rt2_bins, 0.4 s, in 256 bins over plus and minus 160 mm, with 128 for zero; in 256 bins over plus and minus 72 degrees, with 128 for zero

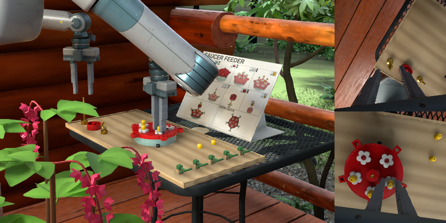R 522 -239 803, 0 0 -100, -38 -93 0, 26. L 571 131 876, 0 0 -100, 31 -95 0, 49. Camera -816 -1031 1292, 84 48 -27, 50 -87 0

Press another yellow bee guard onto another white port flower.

0 129 124 146 128 128 128 203 128 128 128 128 128 128 157
